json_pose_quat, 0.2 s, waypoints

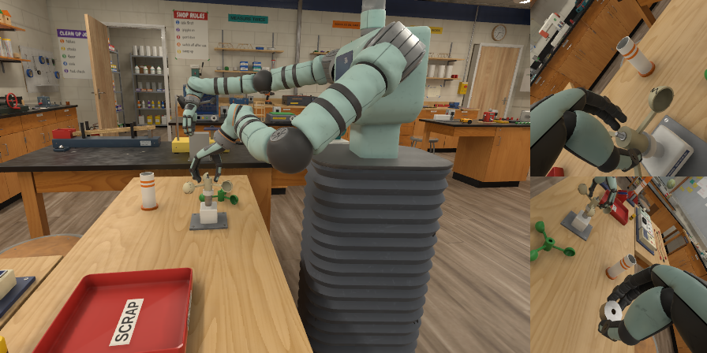R 607 -312 218, 0 0 -100, 21 98 0, 20, tips 13 22 104, 20 55 105, 5 54 105. L 474 64 140, 0 0 -100, -100 0 0, 36, tips 13 -15 104, 20 -64 106, 5 -63 105. Base. Camera 313 925 402, -1 -96 -28, -100 0 2
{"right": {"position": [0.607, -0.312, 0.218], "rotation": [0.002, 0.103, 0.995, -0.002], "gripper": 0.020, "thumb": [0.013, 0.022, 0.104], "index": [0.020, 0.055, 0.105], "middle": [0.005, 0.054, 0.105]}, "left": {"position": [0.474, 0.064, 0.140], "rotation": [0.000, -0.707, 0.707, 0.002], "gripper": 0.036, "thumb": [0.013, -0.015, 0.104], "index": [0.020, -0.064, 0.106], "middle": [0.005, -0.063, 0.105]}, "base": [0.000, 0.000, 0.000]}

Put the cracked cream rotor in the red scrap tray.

{"right": {"gripper": 0.005, "thumb": [0.013, 0.029, 0.103], "index": [0.019, 0.051, 0.104], "middle": [0.005, 0.050, 0.104]}, "left": {"position": [0.474, 0.065, 0.140], "rotation": [-0.001, -0.707, 0.707, 0.001], "gripper": 0.028, "thumb": [0.013, -0.018, 0.104], "index": [0.020, -0.059, 0.106], "middle": [0.005, -0.058, 0.105]}}
